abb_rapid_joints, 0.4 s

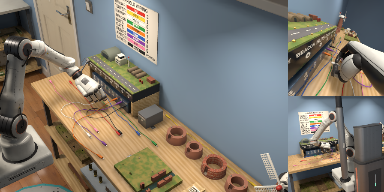R joints -31 21 112 -79 84 133, 592 112 37, 36 -20 -91, 0 -98 21, 0, tips 25 53 155, 26 78 157, 10 64 89, -14 61 79, -32 59 72. Torso joints 408. Base. Camera -134 -1266 1181, 48 65 -59, 80 -60 0
MoveAbsJ [-31.3,20.8,112.3,-78.9,83.5,133.4], vmax, fine, tool0;
g_MoveTo 0.0;
Set_thumb [24.7,52.6,154.9];
Set_index [26.1,77.9,156.9];
Set_middle [9.6,64.4,88.7];
Set_ring [-14.4,61.3,79.5];
Set_little [-31.5,59.1,72.1];
Set_torso [408.1];
Set_base [0.0,0.0,0.0];

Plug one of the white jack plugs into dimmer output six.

MoveAbsJ [-31.3,20.8,112.5,-78.9,83.4,133.7], vmax, fine, tool0;
Set_thumb [25.0,57.1,152.8];
Set_index [27.0,73.9,154.8];
Set_middle [9.6,64.0,89.0];
Set_ring [-14.6,61.3,80.4];
Set_little [-30.6,59.1,73.0];
Set_base [0.1,0.1,0.0];
